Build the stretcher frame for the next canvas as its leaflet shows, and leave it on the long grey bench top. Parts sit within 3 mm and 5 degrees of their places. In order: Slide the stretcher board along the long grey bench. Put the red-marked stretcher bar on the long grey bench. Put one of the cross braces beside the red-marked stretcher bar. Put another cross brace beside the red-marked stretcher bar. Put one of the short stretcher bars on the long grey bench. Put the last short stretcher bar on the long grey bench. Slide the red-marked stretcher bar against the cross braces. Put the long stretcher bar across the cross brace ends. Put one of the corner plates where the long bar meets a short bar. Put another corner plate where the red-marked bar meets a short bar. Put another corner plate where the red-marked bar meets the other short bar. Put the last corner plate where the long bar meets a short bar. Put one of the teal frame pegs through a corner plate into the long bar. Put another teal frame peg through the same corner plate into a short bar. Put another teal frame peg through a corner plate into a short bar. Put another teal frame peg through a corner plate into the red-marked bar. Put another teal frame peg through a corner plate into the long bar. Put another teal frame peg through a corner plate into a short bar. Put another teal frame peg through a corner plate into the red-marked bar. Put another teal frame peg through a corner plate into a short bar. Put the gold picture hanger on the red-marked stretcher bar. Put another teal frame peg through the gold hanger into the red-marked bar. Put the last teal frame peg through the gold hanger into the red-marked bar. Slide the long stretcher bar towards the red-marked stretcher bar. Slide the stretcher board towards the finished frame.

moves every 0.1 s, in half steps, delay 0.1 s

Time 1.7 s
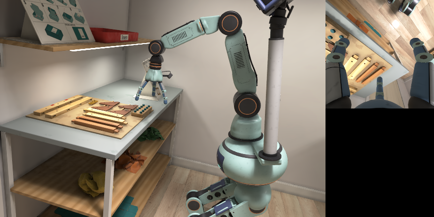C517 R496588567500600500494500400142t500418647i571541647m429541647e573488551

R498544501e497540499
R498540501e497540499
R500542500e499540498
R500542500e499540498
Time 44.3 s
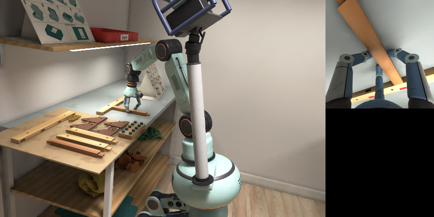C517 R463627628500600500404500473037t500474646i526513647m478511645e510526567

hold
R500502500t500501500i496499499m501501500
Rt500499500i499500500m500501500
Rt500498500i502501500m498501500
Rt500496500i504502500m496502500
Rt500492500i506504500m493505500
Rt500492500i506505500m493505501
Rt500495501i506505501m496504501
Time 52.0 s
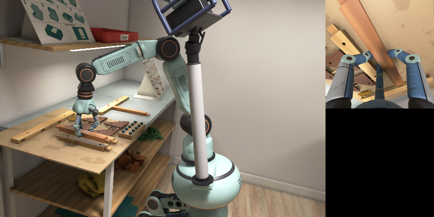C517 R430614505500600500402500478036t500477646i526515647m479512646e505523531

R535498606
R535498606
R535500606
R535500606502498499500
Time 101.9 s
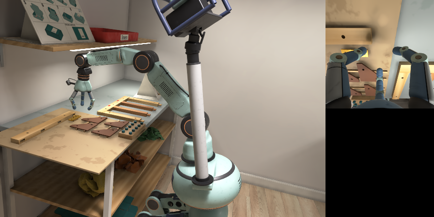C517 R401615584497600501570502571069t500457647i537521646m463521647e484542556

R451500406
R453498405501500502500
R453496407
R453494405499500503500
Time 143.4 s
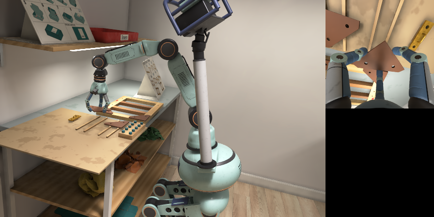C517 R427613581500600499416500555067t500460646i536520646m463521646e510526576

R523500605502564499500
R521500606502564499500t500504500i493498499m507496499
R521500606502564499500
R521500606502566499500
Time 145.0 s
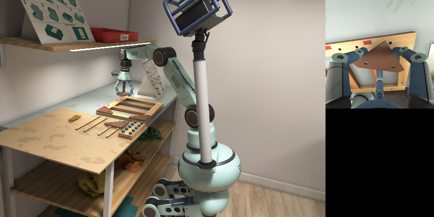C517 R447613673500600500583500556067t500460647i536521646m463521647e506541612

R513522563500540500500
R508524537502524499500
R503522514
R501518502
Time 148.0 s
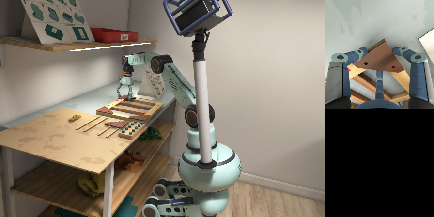C517 R448624688500600500599500517069t500459647i536521646m462522647e504552622

Rt500489500
Rm495503500
Rm499501500
hold
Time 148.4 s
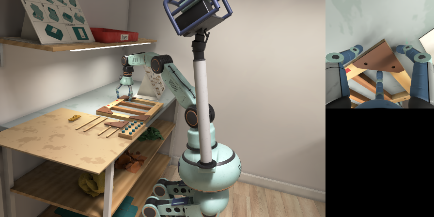C517 R448624688500600500599500517089t500447647i545526647m454526647e504552622

hold
R498488501
R498470501
R500460491500498500500
R502458474500494500500
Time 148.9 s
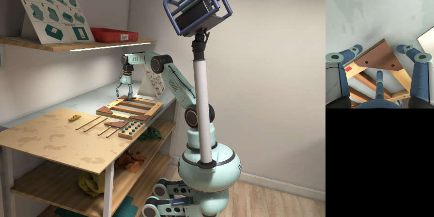C517 R448621688500600500599500517089t500447647i545526646m454526647e504552622

R503462449500488500500
R505472423498480501500
R507482404498476501500
R506490395499474498500
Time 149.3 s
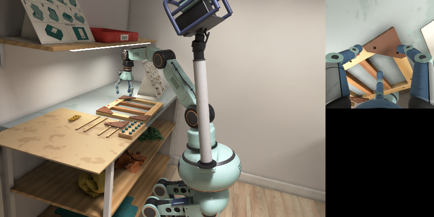C517 R448614677499600500597500526089t500447647i545526646m454526647e507542614

R506494391499472498500
R507496388500472500500
R508496390500472500500
R506494391499472498500
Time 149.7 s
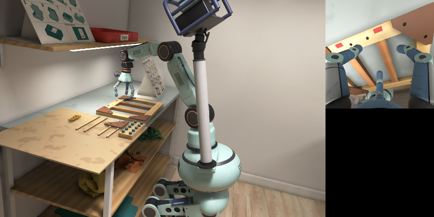C517 R450612654500600501589500545089t500447647i545526646m454526647e513529598

R506494391497472499500
R506496391497474499500
R506496391498474501500
R506494391498472501500
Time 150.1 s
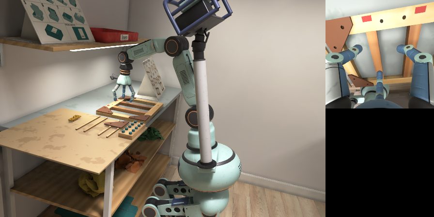C517 R451611630500600501578500563089t500447647i545526646m454526647e521521586

R506494391499472498500
R507496393499474498500
R506496391497472499500
R506494391498472501500
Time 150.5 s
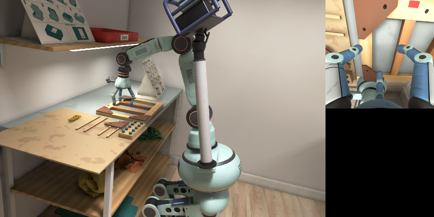C517 R453611606500600501564499577089t500447647i545526646m454526647e528517578

R506496391498472501500
R506496391497474499500
R505498393497474499500
R505500398497474499500
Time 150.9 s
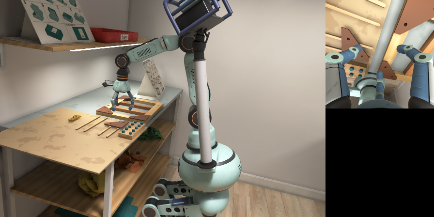C517 R454610582500600501546499589089t500447647i545526646m454526647e534515575

R506508411497478499500
R504518435498484501500
R502524461498490501500
R501524484
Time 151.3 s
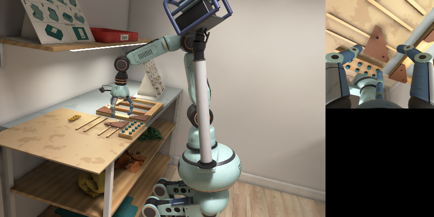C517 R455611565500600501532500595089t500447647i545526646m454526647e534515574

R498518496
R498510501
R500506500
hold
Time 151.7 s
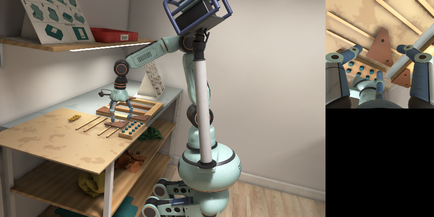C517 R455615561500600500529500596089t500447647i545526646m454526647e532515573

hold
hold
R501512502
R501524502
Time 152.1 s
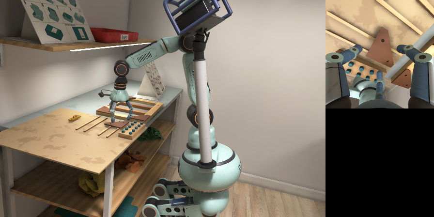C517 R455616561499600500529500596089t500447647i545526646m454526647e532515573

R502536499
R502540499500498500500
R502532499
R500522500
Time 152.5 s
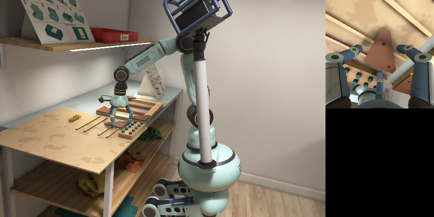C517 R456624561500600500528500596089t500447647i545526646m454526647e529516573

R500510500
hold
hold
Rt500512500i490494500m510494500
R500502500
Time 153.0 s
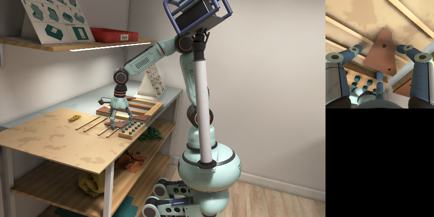C517 R455625561500600500528500596089t500447647i545526646m455526646e528517573

Rt500512500i490494500m510494500
R500502500500500500500t500510500i490494500m510494500
Rt500501500i499500500m502499500
R500502500t500503499i495497499m504498499
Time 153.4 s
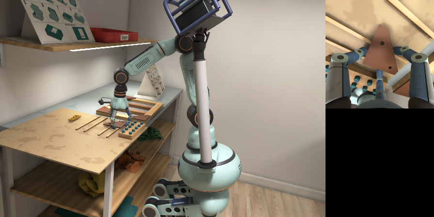C517 R455625561500600500528500596068t500460647i538521647m463521647e528517573

Rt500505498i491495498m507496498
hold
R500498500i492496499
R502490499m506497499
R500478500
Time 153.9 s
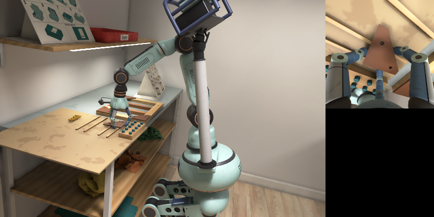C517 R455626561500600500528500596067t500461646i537521647m464520646e528517573

R500468500i492495498
R504462507500496500500
R509462522500490500500
R520468546500482500500
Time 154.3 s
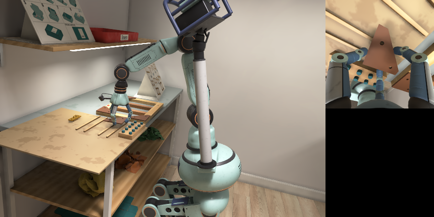C517 R456619562500600500527500596066t500460646i537521646m464520646e531515573

R529480568500474500500
R536490583500466500500i493496499m507498499
R541494591502462499500
R543498595502460499500
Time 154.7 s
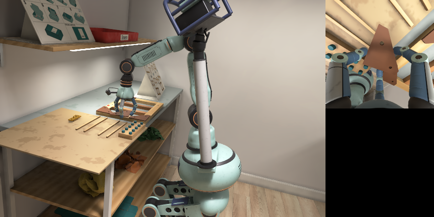C517 R462614575499600499508501600066t500460646i537521646m464520646e540513574

R542500598502460499500
R542500598502460499500
R544500597502460499500
R542500598502460499500
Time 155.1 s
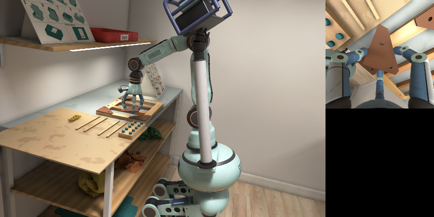C517 R471614596500600499478501598067t500461646i537521647m464521646e545512573

R542500598502460499500
R543502599502460499500
R542500598502460499500
R542500598502460499500
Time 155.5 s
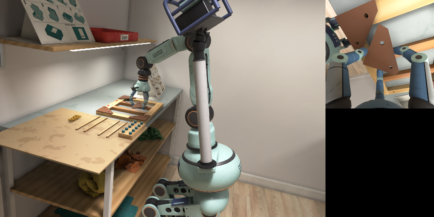C517 R481614617500600499450501587067t500461646i537521647m464521646e543512572

R545502599502460499500
R545500599502460499500
R542500598502460499500
R542502598502460499500
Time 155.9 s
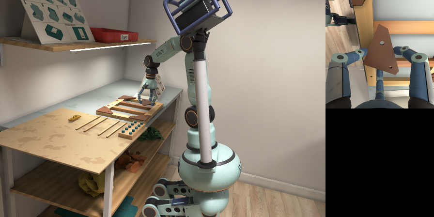C517 R490614638500600499426500568067t500461646i537521647m464521646e538514576

R542502598502460499500
R540504594502462499500
R540506590502464499500
R535514576502468499500
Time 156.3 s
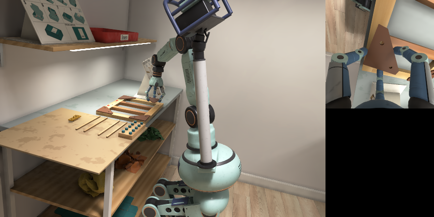C517 R500614659500600499410500543067t500461646i537521647m464521646e533517587

R526522559502476499500
R515526537503486501500
R506524515
R501518502502498499500
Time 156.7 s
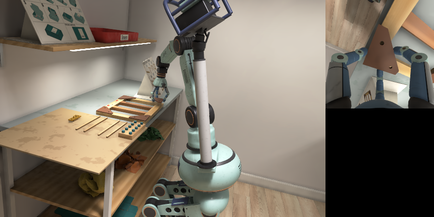C517 R505618672500600499403500525067t500461646i537521647m464521646e531520597

R499512498
hold
R500502500
hold
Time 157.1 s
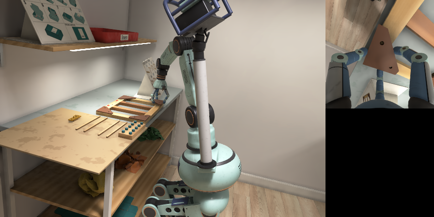C517 R506621672500600500403500525067t500461646i537521647m464521646e530521598

hold
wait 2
R499506503500508500500
R498512505500514500500
R498516505500514500500t500504499i491496498m506498499
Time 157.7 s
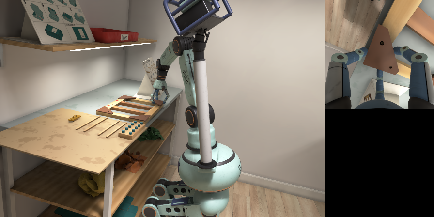C517 R506622673500600500404500528067t500461646i537521647m464521646e530521599

R498516505500510500500
R499512503500506500500
R498508501
hold
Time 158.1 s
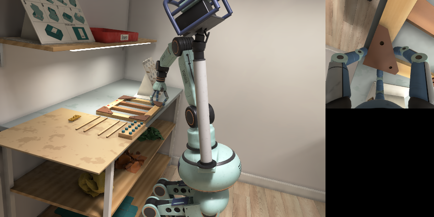C517 R505624674500600500406500534066t500460646i537521646m464521646e529522601

hold
Rt500503499i494497499m505499499
Rt500501500i498499500m502500500
Rt500499500i501501500m499501500
Rt500497500i503502500m497502500
Rt500495500i504503500m496503500
Rt500493500i505503500m495503500
Rt500495500i502501500m497502500
hold
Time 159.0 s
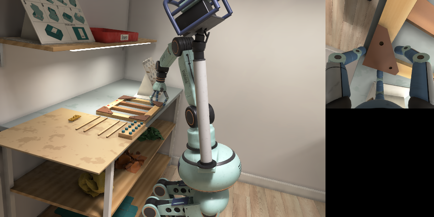C517 R505625674500600500406500534077t500454646i541524646m460524646e529522601

R500496500
R500480500
R500466500
R500476500
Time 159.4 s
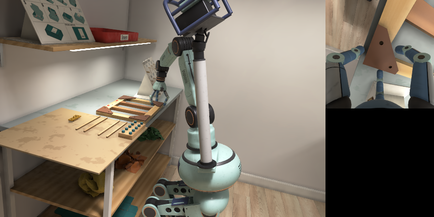C517 R505623673500600500406500534080t500452646i542524646m459524646e529522600

hold
R501500502
hold
R501498497t500506500i495497500m505497500
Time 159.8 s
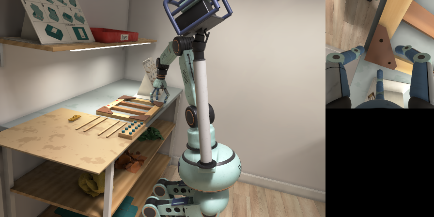C517 R505620674500600500406500534080t500452646i542524646m459524646e530521599

R497498486t500512500i489494500m510494500
R491498471t500512500m510494500
R487494448500498500500t500511500i490494500m510494500
R483492428t500511500i490494500m510494500
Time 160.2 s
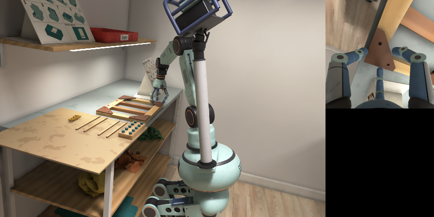C517 R504620670500600500406500535061t500462646i534519646m466520646e530520597

R478488410500498500500t500511500i490494500m510494500
R474488398498496501500t500511500i490494500m510494500
R475488396t500501500i498499500m502499500
R477490395t500502500i496498499m504498499
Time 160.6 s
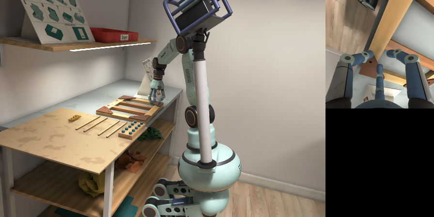C517 R500617652500600501405500532034t500476646i522513647m478513647e534515583

R474490394i499499500m501499500
R472490395499498498500t500504499i496498499m504498499
R471492393m503498499
R471492393t500501500i499500500m501499500
